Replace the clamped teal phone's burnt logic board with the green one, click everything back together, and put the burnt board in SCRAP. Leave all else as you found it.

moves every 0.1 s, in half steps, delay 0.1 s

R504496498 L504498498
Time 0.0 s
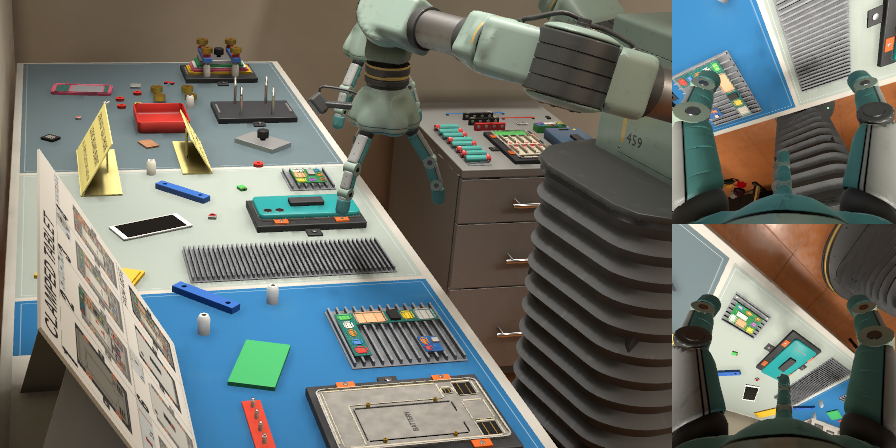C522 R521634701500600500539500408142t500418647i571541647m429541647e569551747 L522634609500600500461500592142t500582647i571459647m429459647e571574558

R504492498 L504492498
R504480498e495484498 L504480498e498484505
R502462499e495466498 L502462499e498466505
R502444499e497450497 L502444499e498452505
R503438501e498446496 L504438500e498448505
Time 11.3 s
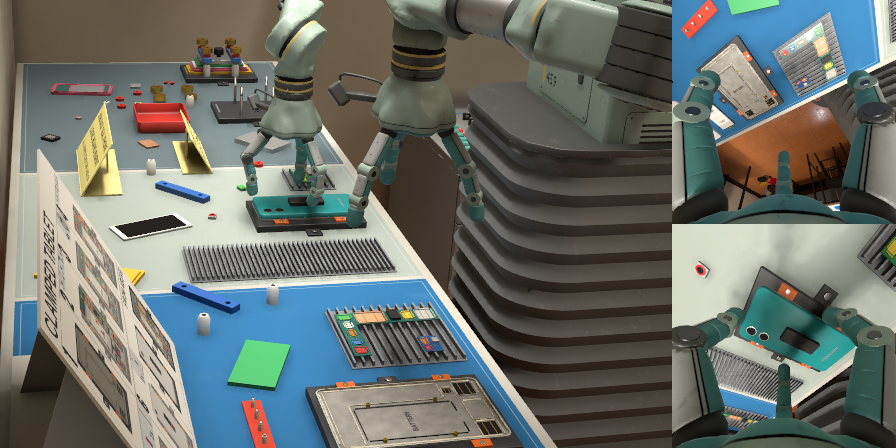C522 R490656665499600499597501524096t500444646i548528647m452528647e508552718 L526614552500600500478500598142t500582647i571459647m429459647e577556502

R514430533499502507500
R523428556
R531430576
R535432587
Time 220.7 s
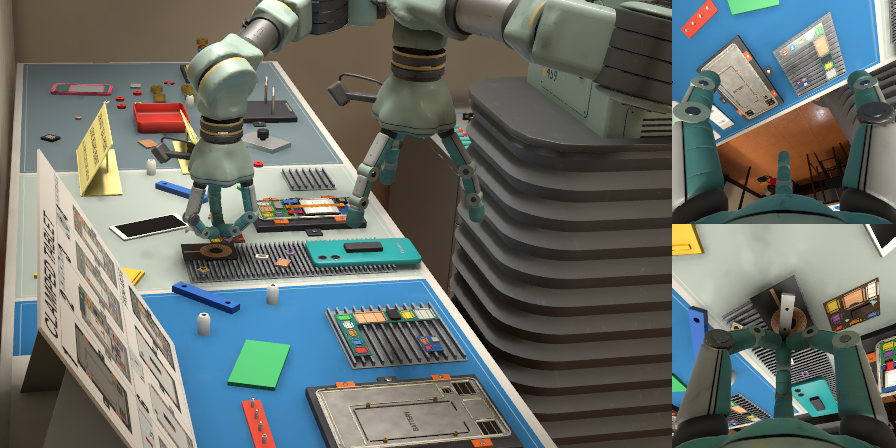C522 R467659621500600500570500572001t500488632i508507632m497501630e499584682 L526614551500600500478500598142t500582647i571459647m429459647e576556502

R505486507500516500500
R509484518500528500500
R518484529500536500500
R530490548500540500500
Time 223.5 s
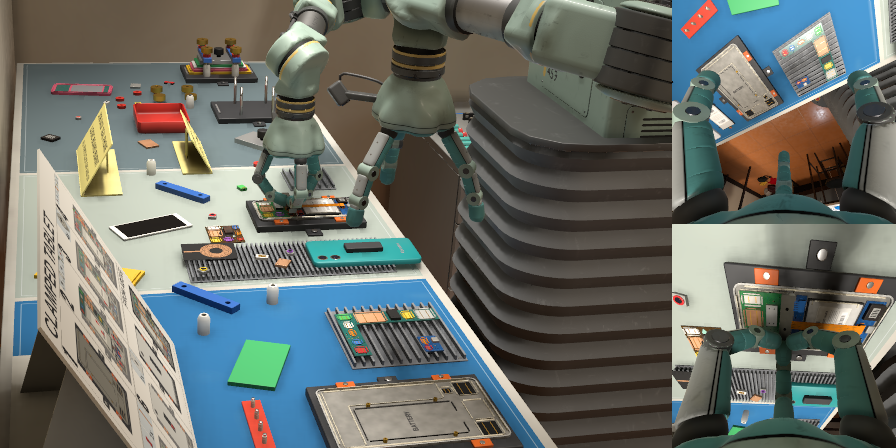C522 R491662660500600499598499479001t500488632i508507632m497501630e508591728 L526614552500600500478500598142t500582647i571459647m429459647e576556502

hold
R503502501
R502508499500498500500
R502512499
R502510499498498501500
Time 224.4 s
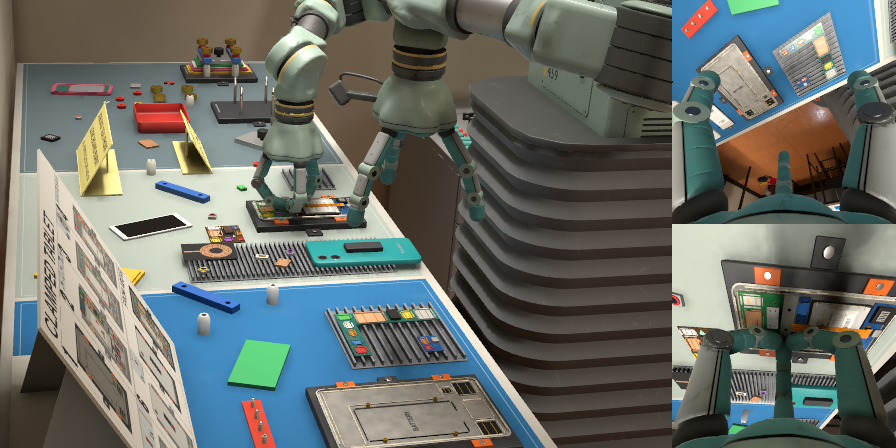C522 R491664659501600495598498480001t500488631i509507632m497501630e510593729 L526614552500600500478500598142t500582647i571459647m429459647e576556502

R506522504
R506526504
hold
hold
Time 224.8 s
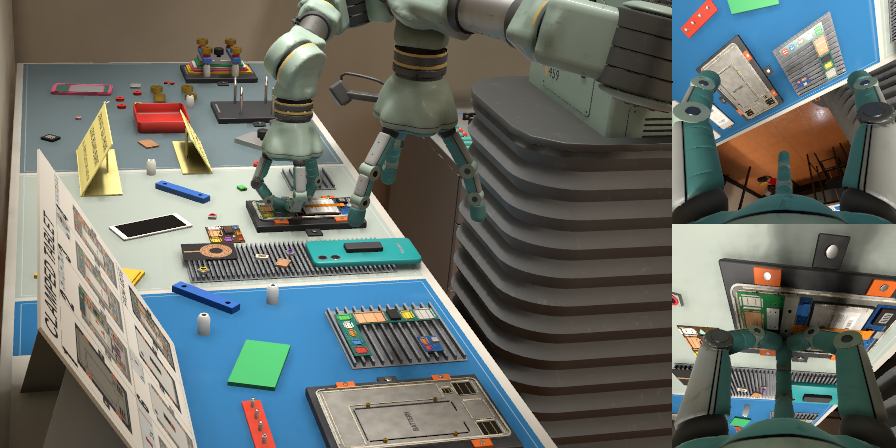C522 R491664659501600491598497480001t500488630i509507631m497501630e511594731 L527614551500600500478500598142t500582647i571459647m429459647e576556502

R507524506498500496500
hold
hold
hold
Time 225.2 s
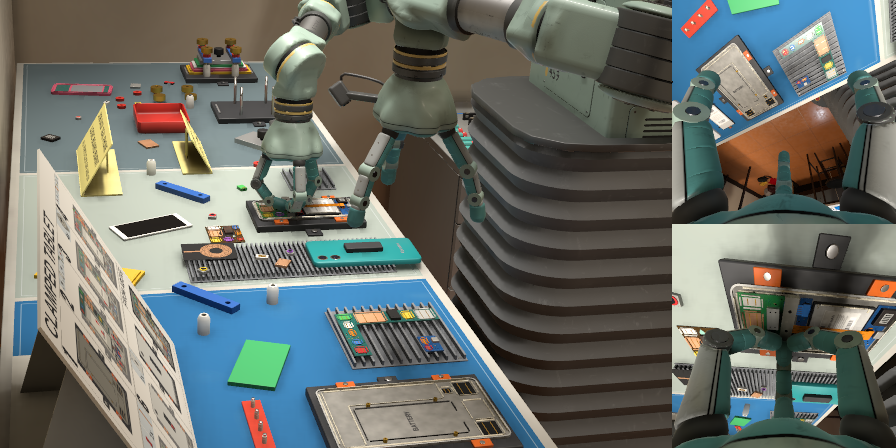C522 R491665659501600491598497480001t500489630i509508631m497501629e511594731 L527614551500600500478500598142t500582647i571459647m429459647e576556502

R505510502
R503500501i496495499
R503496501t500500501i499497500m497502501
Rt500494501i505501501m490506502
Rt500490502i509503501m485509502
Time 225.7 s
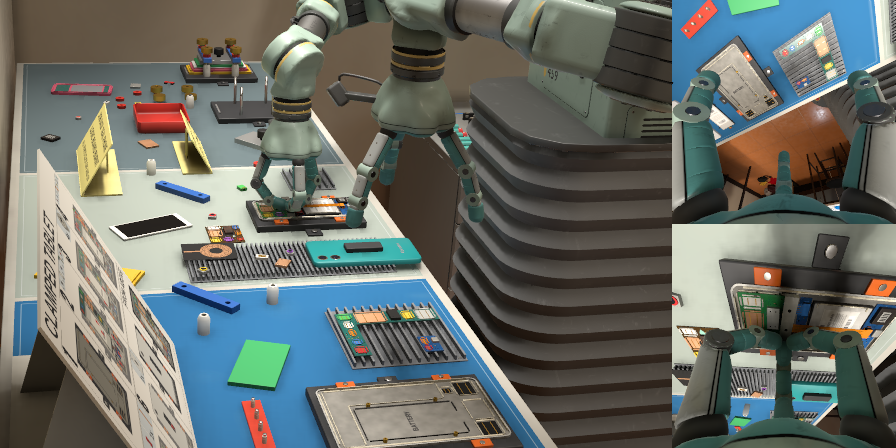C522 R491664659503600491598496480002t500488632i509507632m496502630e511593731 L526614552500600500478500598142t500582647i571459647m429459647e576556502

Rt500490502i511505501m487508502
Rt500494501m489507502
R502498499t500498500i503502501m492505502
hold
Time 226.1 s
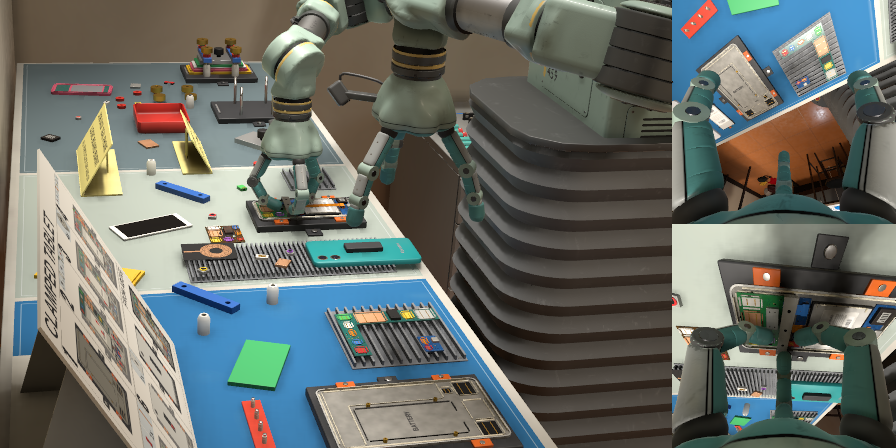C522 R491664660503600490598496480027t500478633i518511632m482510632e511594731 L526614552500600500478500598142t500582647i571459647m429459647e576556502

R502498499
R502492499m501499500
R503484501498502501500m503498500
R503476501497506499500
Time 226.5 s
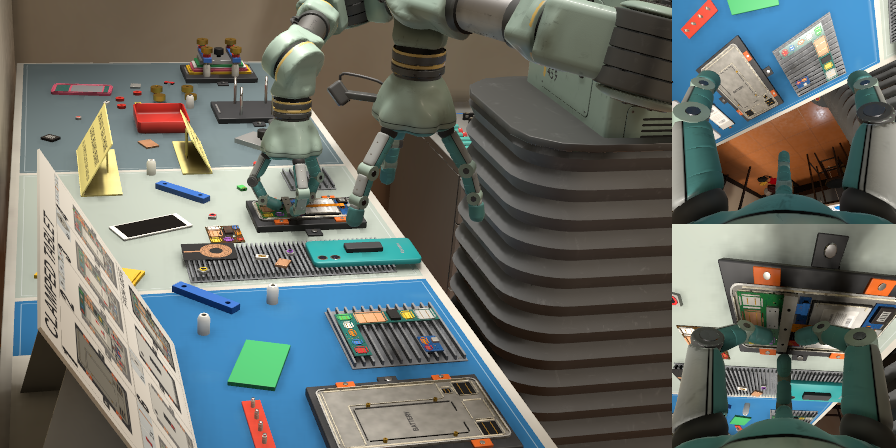C522 R491664659503600490598495480030t500478633i519511633m479512633e511593731 L526614552500600500478500598142t500582647i571459647m429459647e576556502

R502468504497508499500t500505500i496497500m504498500
R502456504495510498500t500501499i498498499m502499499
R502448504495512498500t500503498i495497497m504498497
R502460504t500500499i499499499m501499499
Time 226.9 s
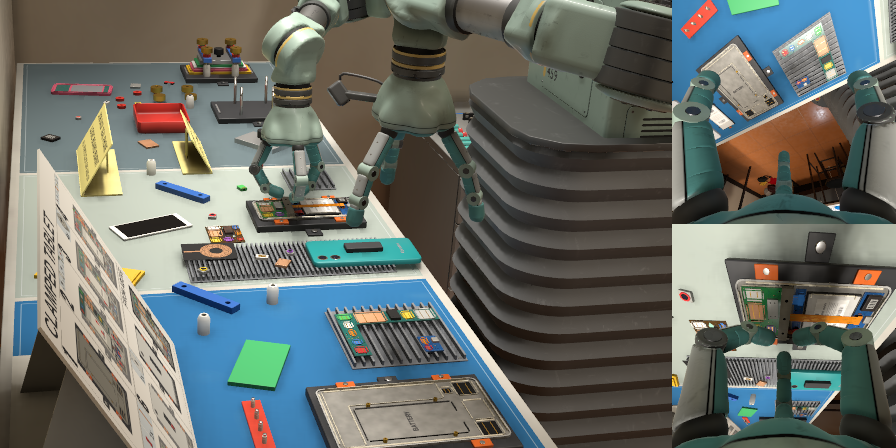C522 R491658660503599488597494475023t500480632i516509633m483510633e511591733 L526614552500600500478500598142t500582647i571459647m429459647e576556502

Rt500502499i497498498m503498498
Rt500503499i495497498m505497498
R502498499t500499501i500500501m500500501
Rt500501500i498499500m501499500
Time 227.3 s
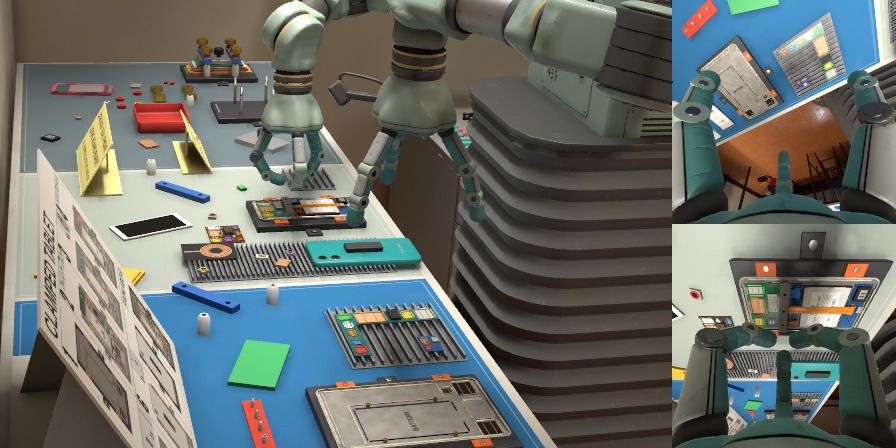C522 R491654660503599487596493473016t500483631i512507630m486508630e512589734 L526614552500600500478500598142t500582647i571459647m429459647e576556502

Rt500500501i503502502m498501502
Rt500501501
R503506501498504501500
R502522499498508501500
R500536500500508500500
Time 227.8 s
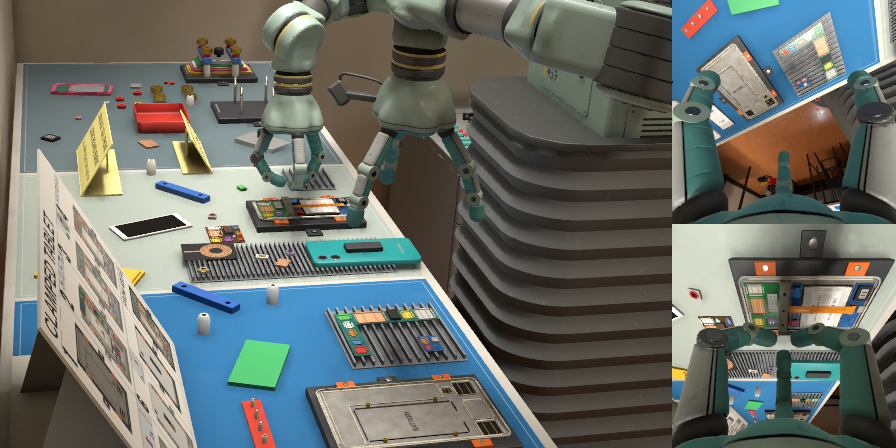C522 R491655660503599486596493471019t500483633i515508632m485509632e512590734 L526614552500600500478500598142t500582647i571459647m429459647e576556502

R499542498500508500500
R502540499
R502530499
R503518501
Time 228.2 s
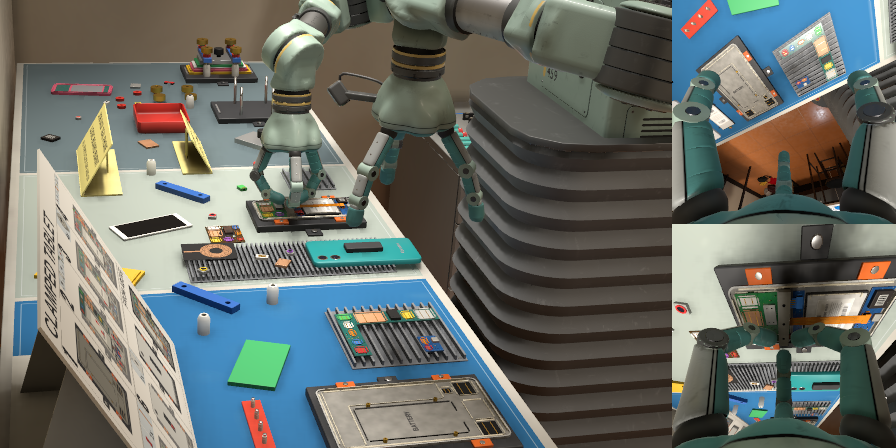C522 R491663659503599486594493467019t500483633i515509632m485509632e512594734 L526614552500600500478500598142t500582647i571459647m429459647e576556502

hold
hold
hold
Rt500505500i496498501m504498501
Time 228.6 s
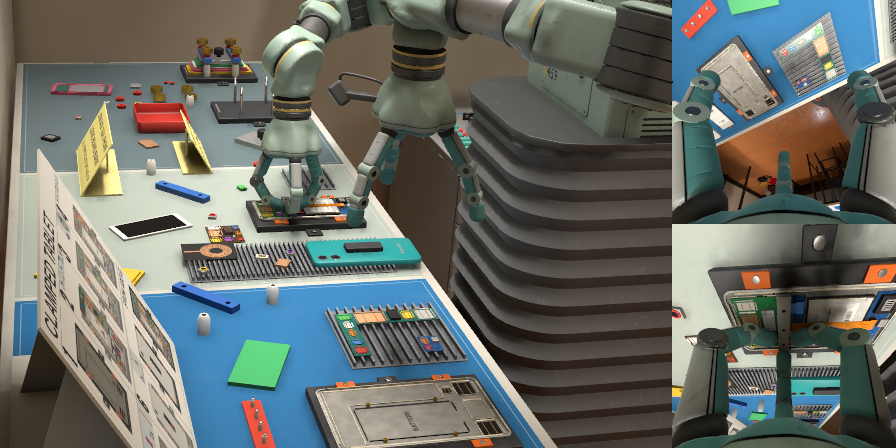C522 R491664659502599486594493467019t500483633i515509632m485509632e512596733 L526614552500600500478500598142t500582647i571459647m429459647e576556502

hold
Rt500505500i496497500
Rt500499500i495497499m504498500
Ri499499499m504498500
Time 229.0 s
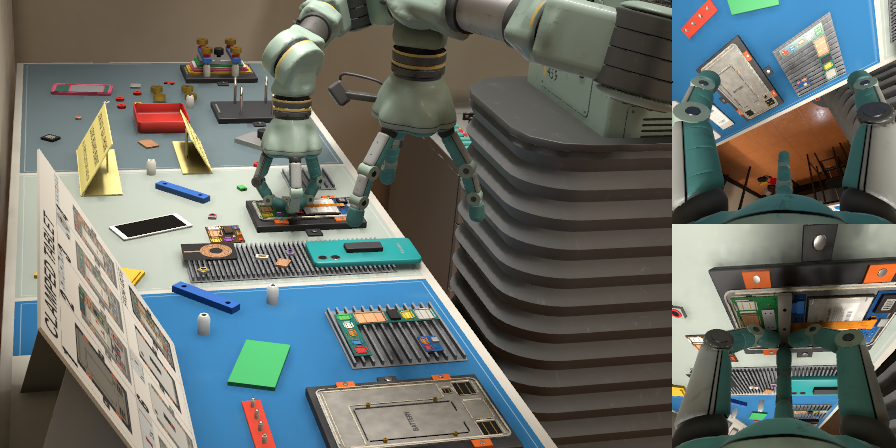C522 R491664659502599486594493467011t500487633i512507633m489507633e512595734 L526614552500600500478500598142t500582647i571459647m429459647e576556502

Rm504498500
Rm504498500
Rm504498501
Rm504498501
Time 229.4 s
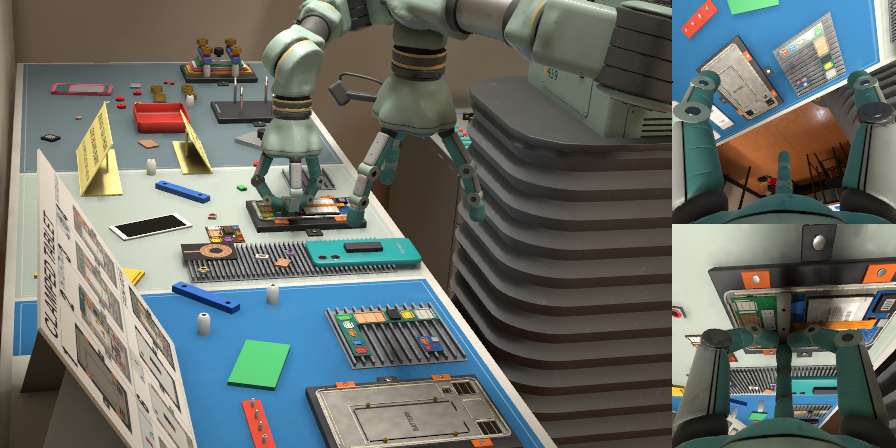C522 R491664659502599486594493467008t500485633i511507633m493504632e513595734 L526614552500600500478500598142t500582647i571459647m429459647e576556502

Rt500502499i498498499m500500499
Rt500505498i494497497m502499498
hold
hold
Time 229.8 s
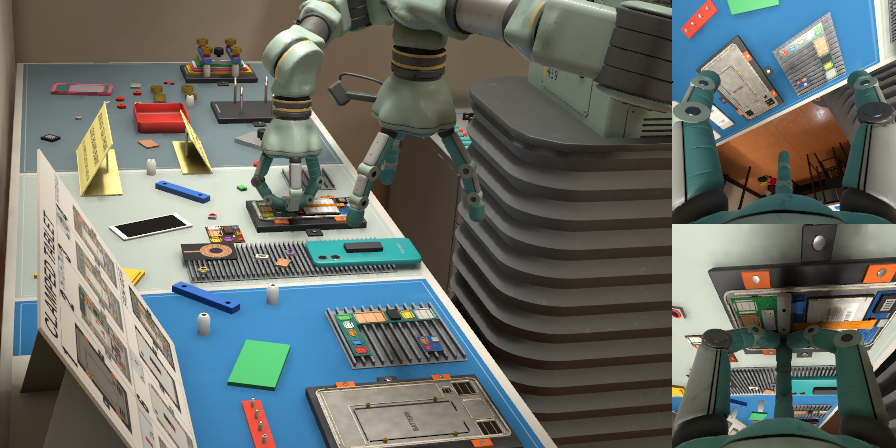C522 R491664659502599486594493467004t500487632i510507632m496502631e512596733 L526614552500600500478500598142t500582647i571459647m429459647e576556502

Ri496496497
Rt500503498i495495496m502499498
Rt500504498m503498498
R502498499507500501500
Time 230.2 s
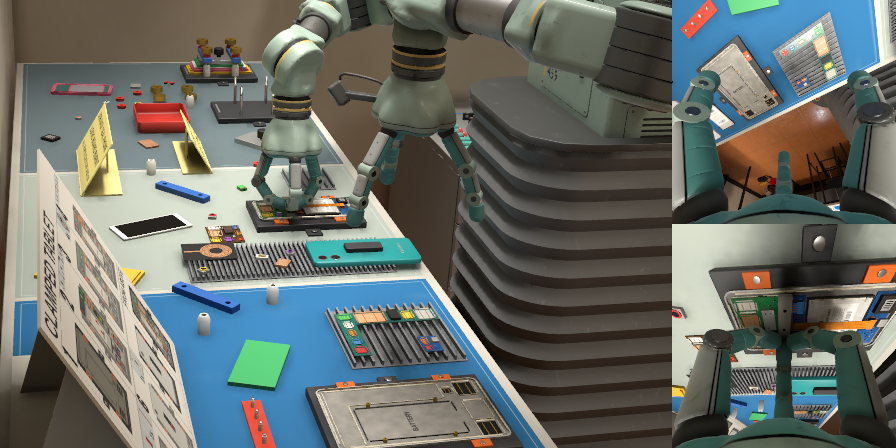C522 R491664659502599486594493467003t500488632i509507632m496502630e512595734 L526614552500600500478500598142t500582647i571459647m429459647e576556502

R503492497523500504500
R503480497528502506500
R501462497i494495496m503499498
R502460499
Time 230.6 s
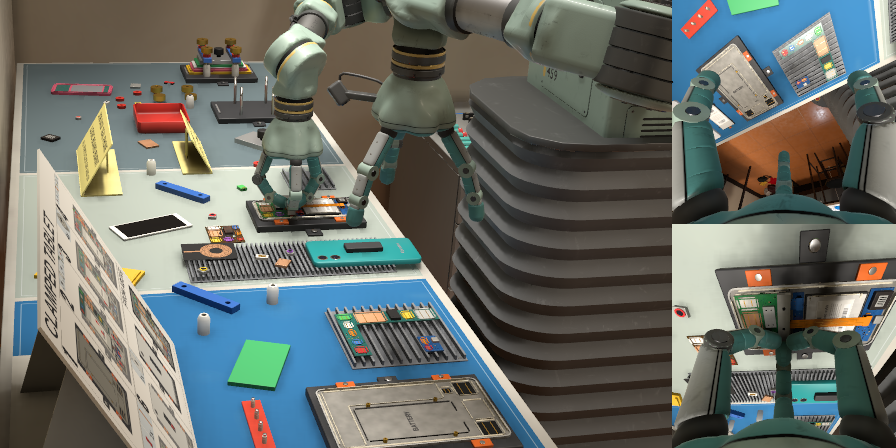C522 R491662659500600498594499466002t500488632i509507632m497501630e509593728 L526614552500600500478500598142t500582647i571459647m429459647e576556502

hold
R503490503
hold
hold
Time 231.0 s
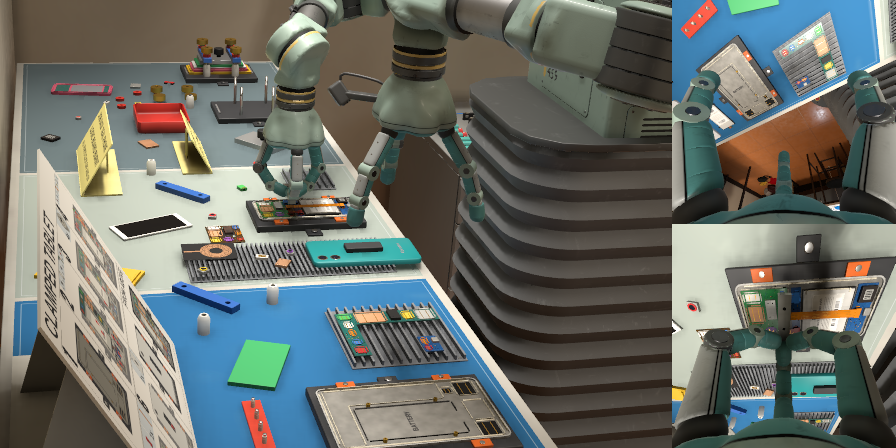C522 R491658659500600499594500466002t500488632i508507632m497501630e508590727 L526614552500600500478500598142t500582647i571459647m429459647e576556502

hold
R503492501500496500500
R503490501500492500500
R503498503498488501500
R503510503497488499500
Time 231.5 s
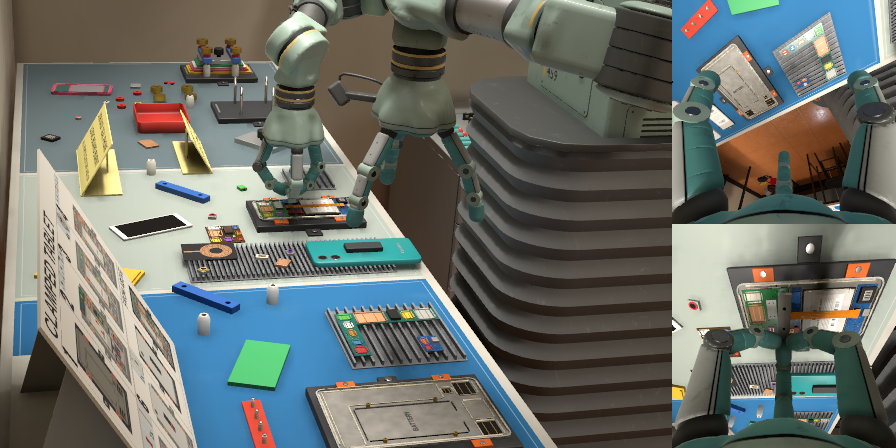C522 R491658659500600499595500468002t500488632i508507632m497501630e508589727 L526614552500600500478500598142t500582647i571459647m429459647e576556502

R503522503
R503526501
R502520499
hold
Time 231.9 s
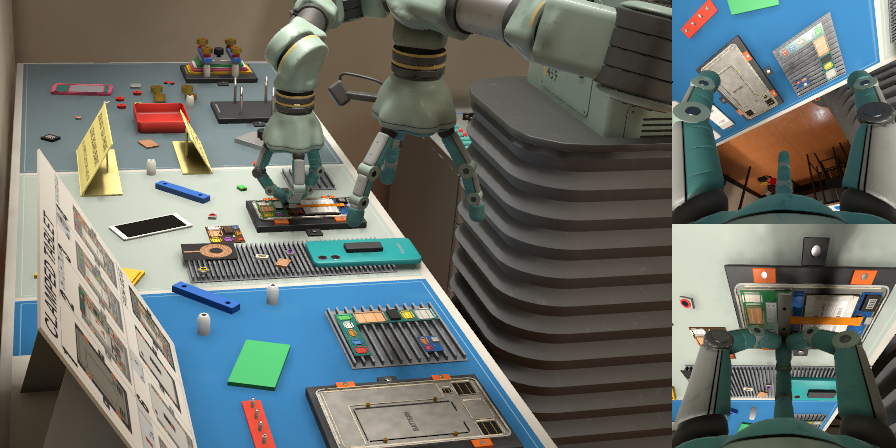C522 R491661660501600498596499473002t500488632i508507632m497501630e509591728 L526614552500600500478500598142t500582647i571459647m429459647e576556502

hold
hold
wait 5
R502504504500498500500
R502508504
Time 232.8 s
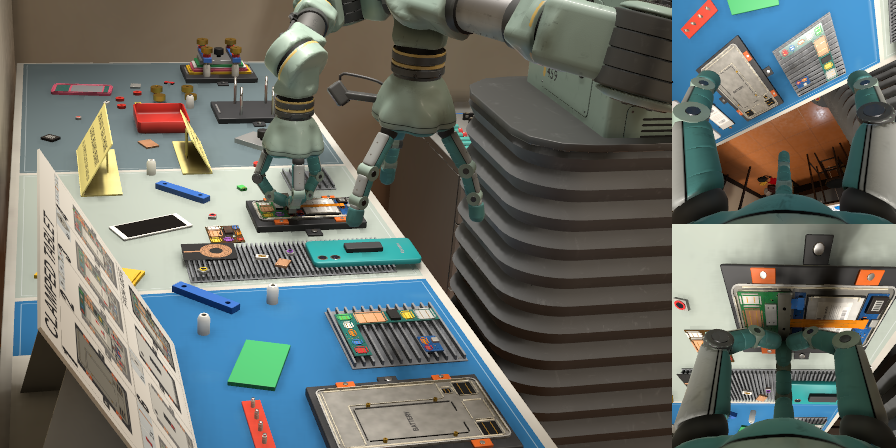C522 R491662659501600498596499473002t500488632i508507632m497501630e509592728 L526614552500600500478500598142t500582647i571459647m429459647e576556502

R502510504
R503508501498500501500
R503508503491500499500
R504510505484500498500
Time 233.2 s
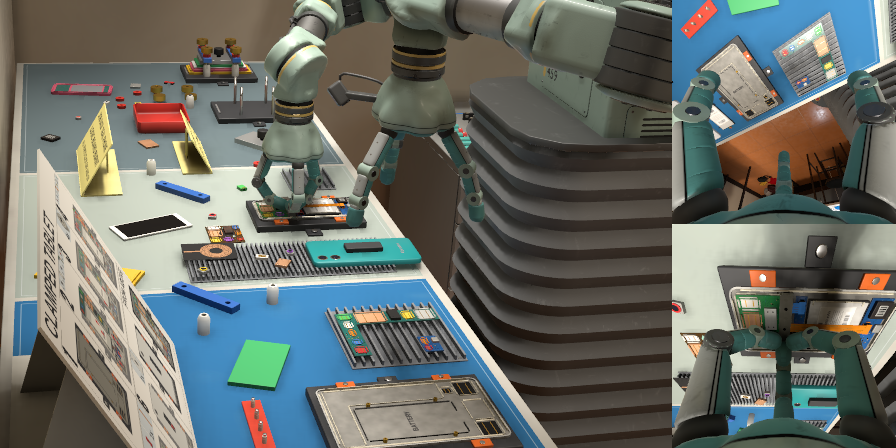C522 R491664660501600498597499474002t500488632i508507632m497501630e509593728 L526614552500600500478500598142t500582647i571459647m429459647e576556502

R504512505485500495500
R504516505490500497500
R504520505
R507522506
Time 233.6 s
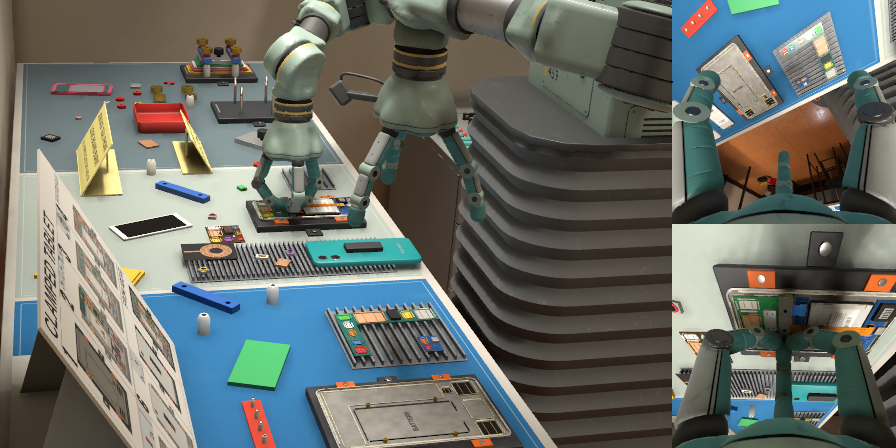C522 R491665660501600490597496474002t500488631i509507631m497501630e511595732 L527614551500600500478500598142t500582647i571459647m429459647e576556502

hold
hold
R507520506
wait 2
R506506504
R503496501
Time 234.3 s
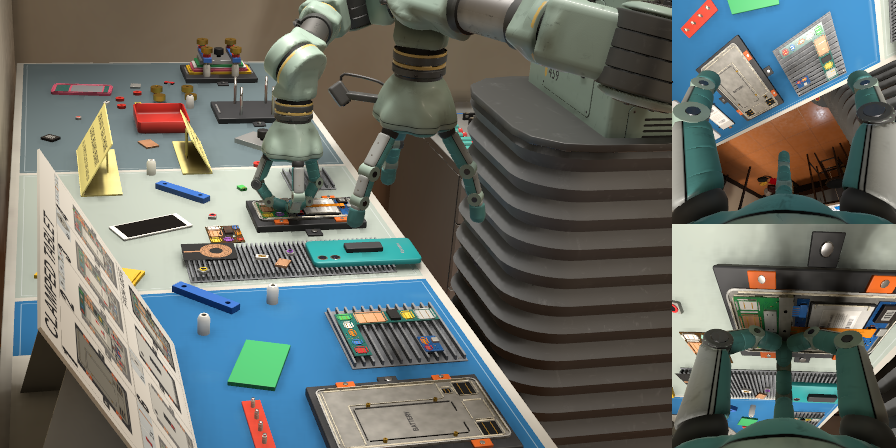C522 R491665660501599490597496475001t500488630i509507630m497501629e512595732 L527614551500600500478500598142t500582647i571459647m429459647e576556502

R503494501t500502500i497496499m499501500
Rt500497501i503500500m492505502
Rt500494501i506502501m488507503
Rt500493501i507502501
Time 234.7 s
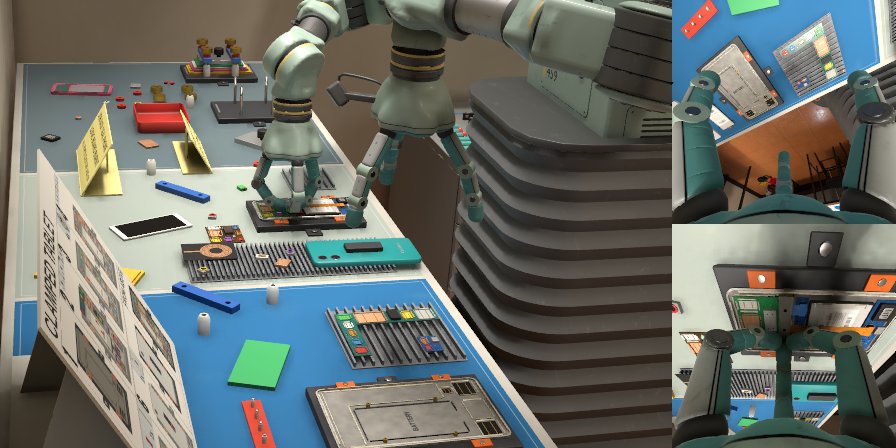C522 R491665660502599490597495474003t500488632i509507632m495502630e511595732 L526614552500600500478500598142t500582647i571459647m429459647e576556502

Rt500493501i506502501m493504501
Rt500496501i505502501m495503501
Rt500499500m498501500
R503496501t500501500i505501501
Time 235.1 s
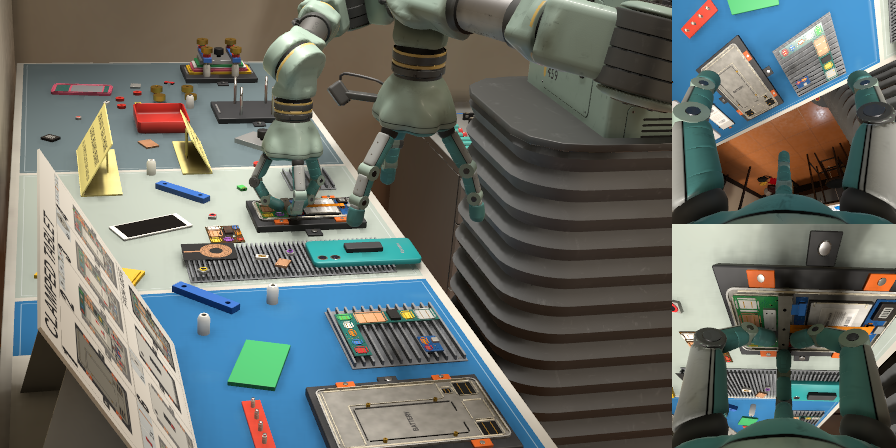C522 R491665660502599490596495474019t500481633i514509632m485509632e511595732 L526614552500600500478500598142t500582647i571459647m429459647e576556502

R503488503
R503476501t500504500i500498501m503499500
R501462497500492500500t500502499i498498499m503499499
R502454488503486501500t500504498i493496497m505497497
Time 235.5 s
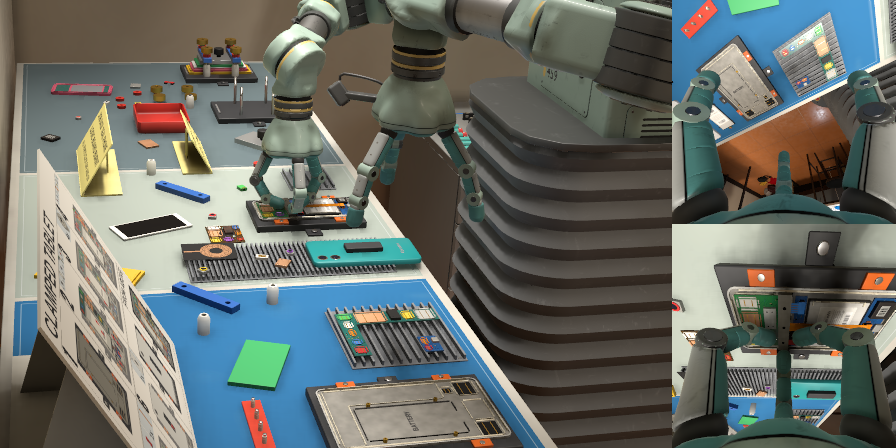C522 R491663660502599490596495474021t500482633i517509633m485509632e511594732 L526614552500600500478500598142t500582647i571459647m429459647e576556502

R503456471505478502500t500501500i499500500m500499500
R505464448505476502500t500502499i498499499m502499499
R505478422505474502500t500500502i501501502m499501502
R506490403505476502500t500501500i498499500m501499500
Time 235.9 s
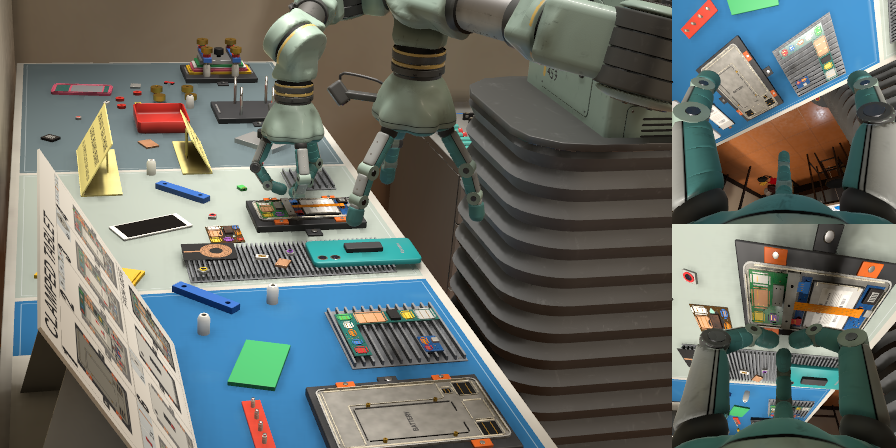C522 R491656655502600492599497485014t500485632i513507631m487507631e508589727 L526614552500600500478500598142t500582647i571459647m429459647e576556502

R508496391505476502500t500499501i501501501m499501501
R508498391503476503500i500500501
R507496405503476503500
R505498422504476505500
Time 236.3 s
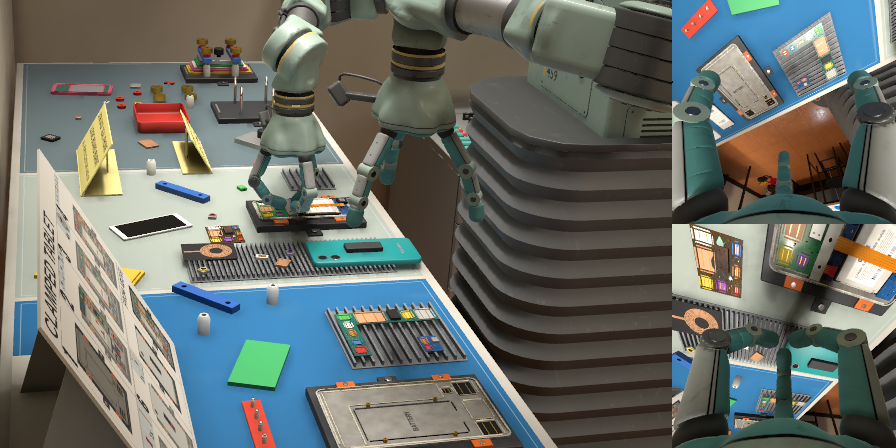C522 R492655636502600496600498500014t500485632i513507632m487507632e501588708 L526614551500600500478500598142t500582647i571459647m429459647e576556502

R505498448506476504500
R503500471503476503500
R502502488503482501500
R501506497501488502500
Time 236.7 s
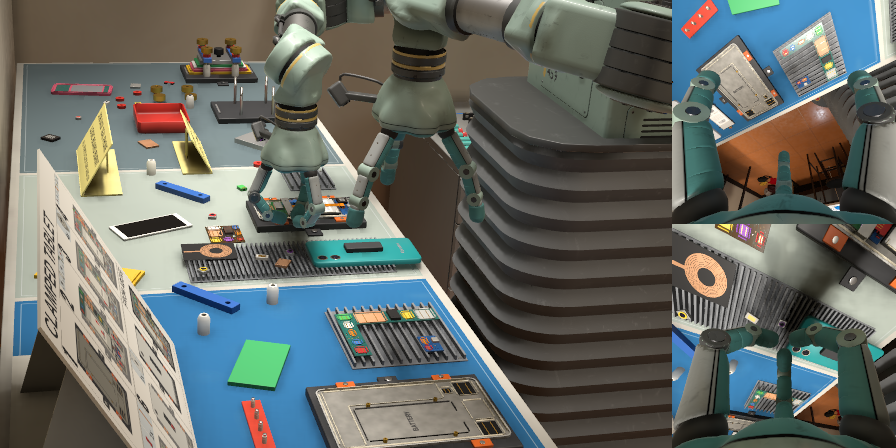C522 R492655625500600499599500516014t500485632i513507633m487508632e499586695 L526614551500600500478500598142t500582647i571459647m429459647e576556502

hold
hold
hold
hold
hold
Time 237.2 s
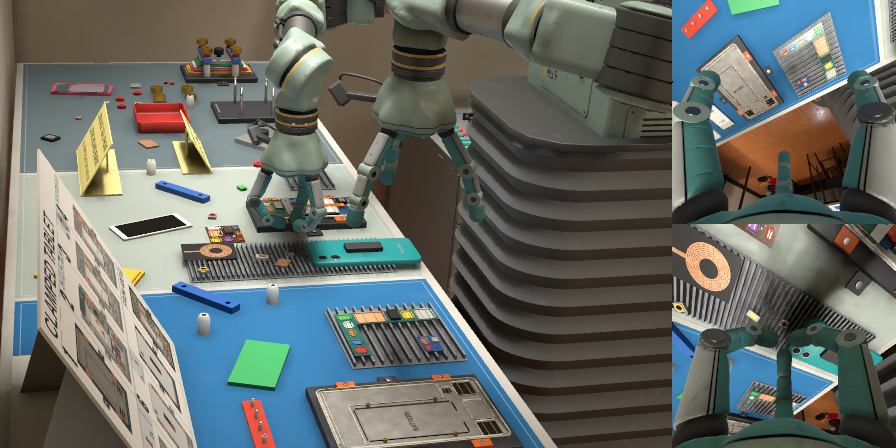C522 R492656624500600500598500521014t500485632i513507633m487508632e499586694 L526614551500600500478500598142t500582647i571459647m429459647e576556502

R502498504
R502498506
hold
hold
hold
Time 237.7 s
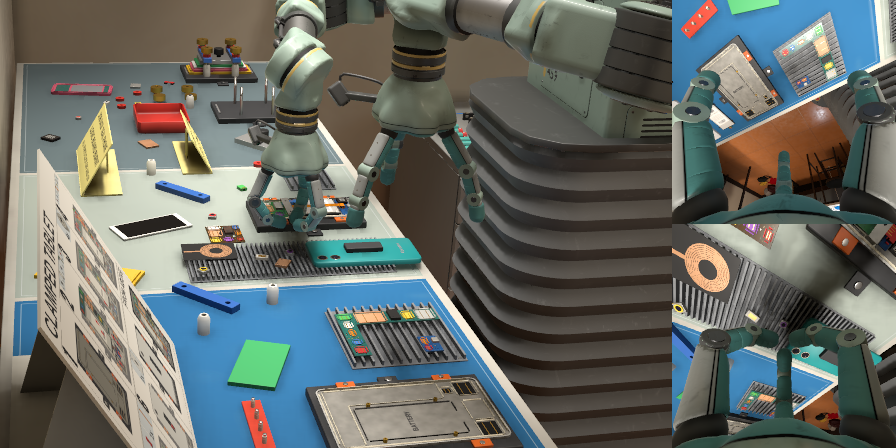C522 R492656625500600500598500521014t500485632i513507633m487508632e499586694 L526614551500600500478500598142t500582647i571459647m429459647e576556502

R503514503500496500500
R503532503500492500500
R503546503500492500500
R503544503500492500500
R503536503
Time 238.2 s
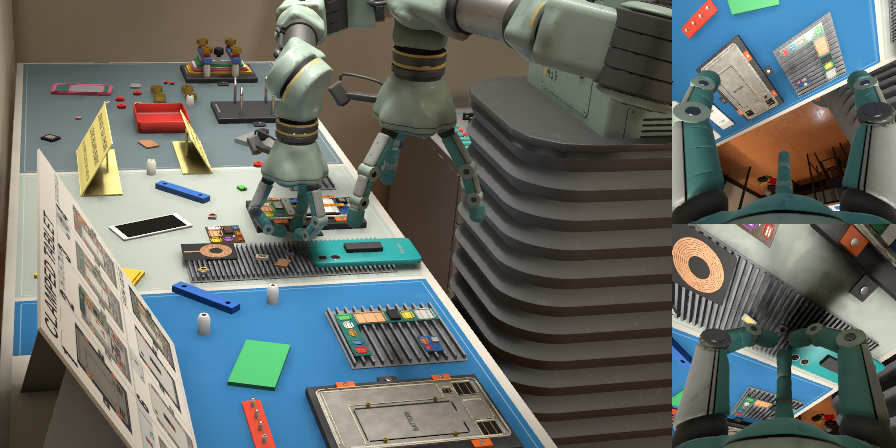C522 R493661625500600500597500524014t500485632i513507633m487508632e499589694 L526614551500600500478500598142t500582647i571459647m429459647e576556502

R503524503
R503512501
hold
R501498502
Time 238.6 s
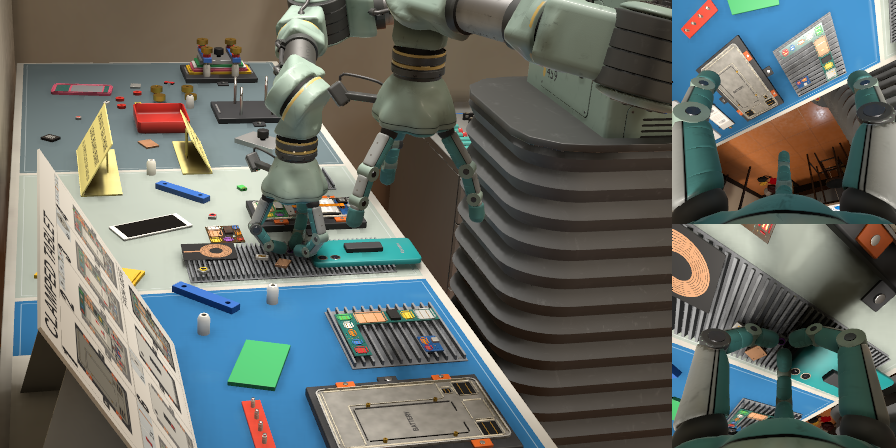C522 R493667625500600500597500526014t500485632i513507633m487508632e500593694 L526614551500600500478500598142t500582647i571459647m429459647e576556502

Rt500504500i496498499m503498500
Rt500505500m504498500
Ri496498500m504498500
Rt500501499i497498499m502499499
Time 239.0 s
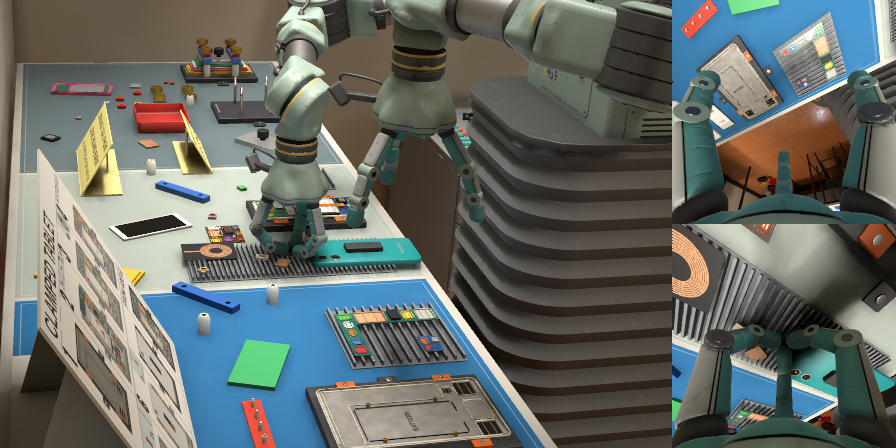C522 R493667625500600500597500526008t500488633i510506632m489507633e500593693 L526614551500600500478500598142t500582647i571459647m429459647e576556502

Rt500503497i495497496m505496496
Rt500504497i494496495m506496495
Ri494497495
hold
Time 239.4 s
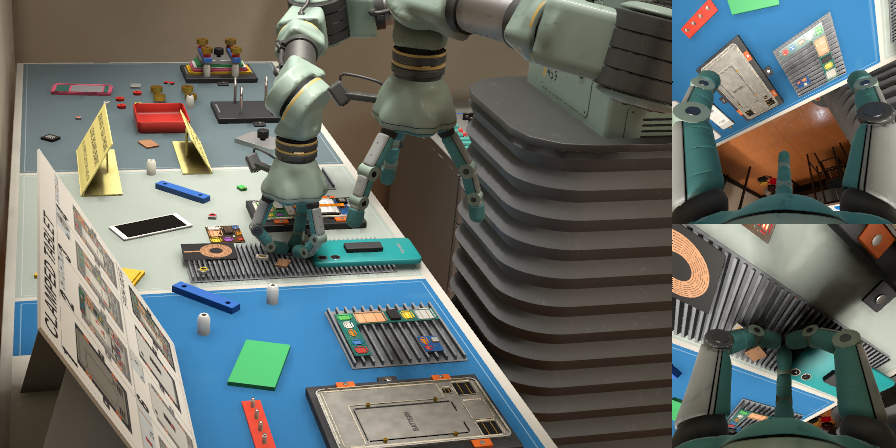C522 R493667625500600500597500526008t500488633i510505633m489506633e500593694 L526614551500600500478500598142t500582647i571459647m429459647e576556502

hold
R502490504
R502482504
R501468502
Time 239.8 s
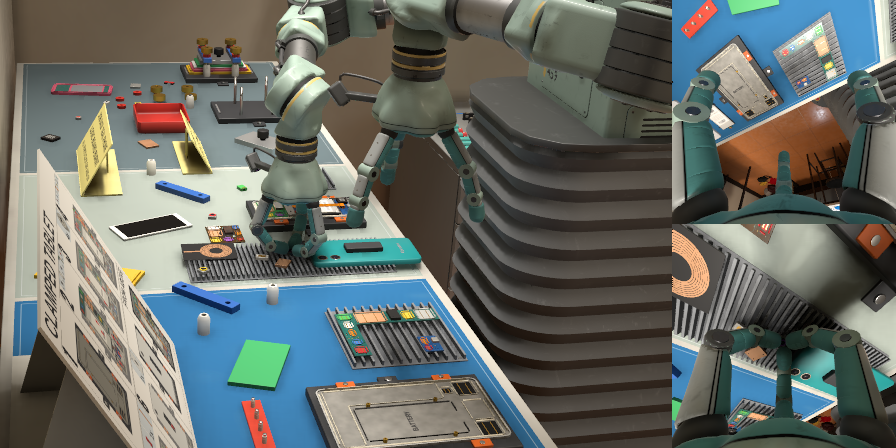C522 R493666625500600500597500526008t500488633i510505632m489506633e500593694 L526614551500600500478500598142t500582647i571459647m429459647e576556502

R503462501
R503470501
hold
hold
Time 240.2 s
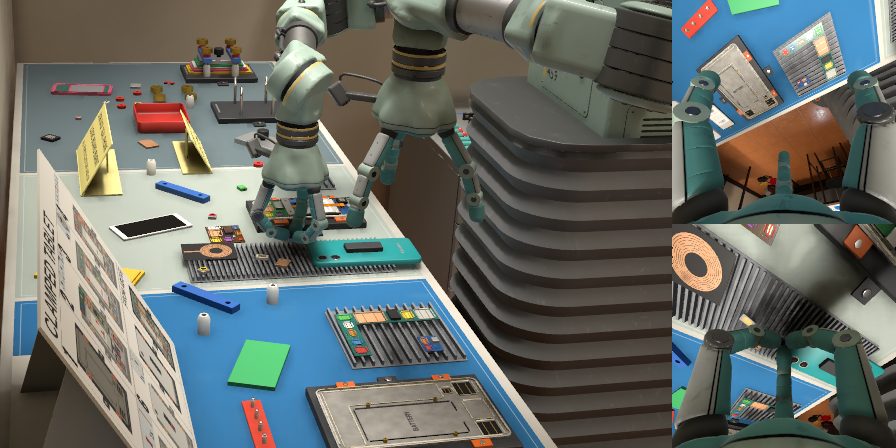C522 R493661625500600500597500526008t500488633i510505632m489506633e499589694 L526614551500600500478500598142t500582647i571459647m429459647e576556502

hold
R500492504
R499486509
R498484522500502500500
R497488540
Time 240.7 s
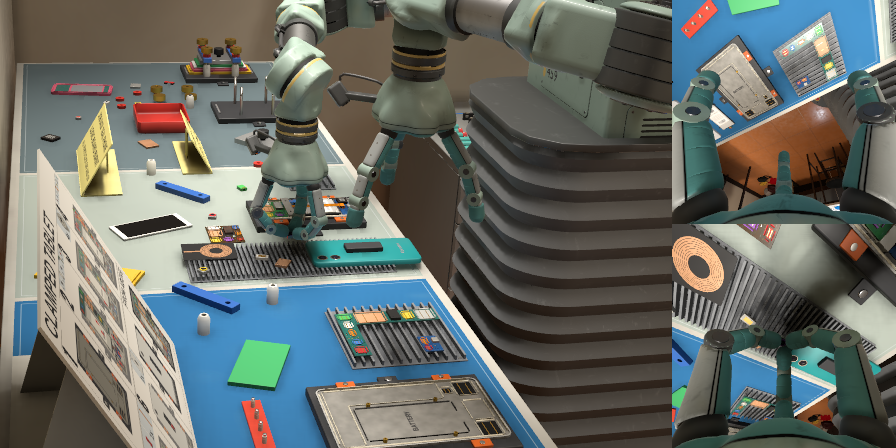C522 R493659626500600500597500526008t500488633i510505632m489506633e499588694 L526614551500600500478500598142t500582647i571459647m429459647e576556502

R490492567
R487494590
R485496606500502500500
R483498608
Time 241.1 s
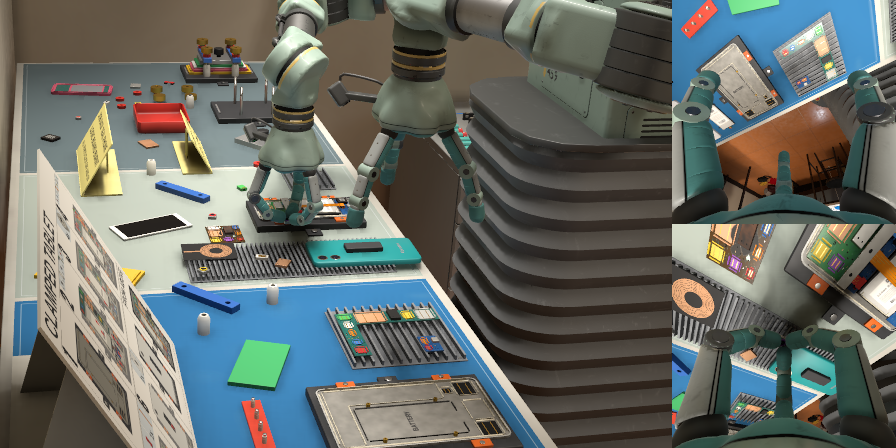C522 R491658638500600500597500525008t500488633i510505632m489506633e500587704 L526614551500600500478500598142t500582647i571459647m429459647e576556502

R484498599
R488498583
R493504557500502500500
R496510534
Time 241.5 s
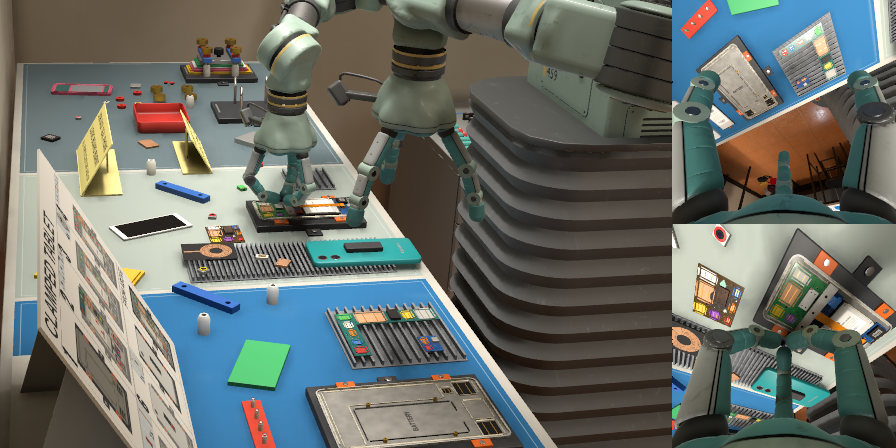C522 R488658655500600500597500524008t500488633i510505632m489506633e505585721 L526614552500600500478500598142t500582647i571459647m429459647e576556502

R500518515
R500520504
R501516502
hold
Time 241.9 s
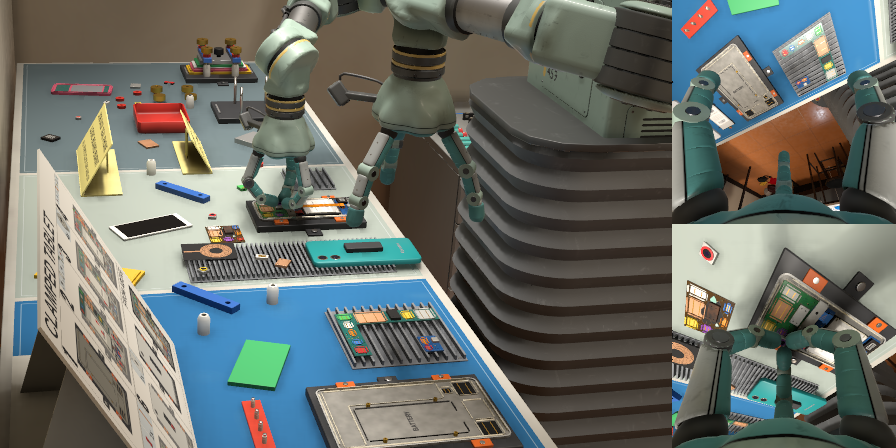C522 R487662658500600500597500524008t500488633i510505632m489506633e506587724 L526614552500600500478500598142t500582647i571459647m429459647e576556502

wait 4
R502498499
hold
hold
R502496499
hold
hold
R503498501
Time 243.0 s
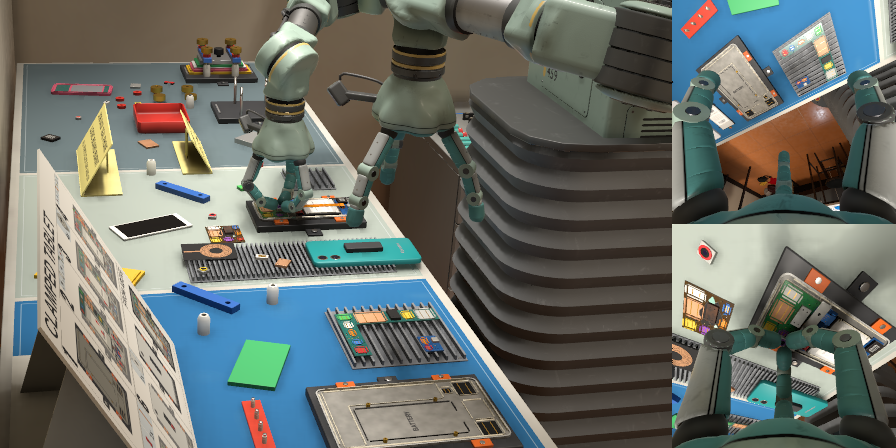C522 R487662657500600500597500524008t500488633i510505632m489506633e506587724 L526614552500600500478500598142t500582647i571459647m429459647e576556502

R503500501
R503506501
R503508501
R503508501
R503504501t500502498i497498498m503498497
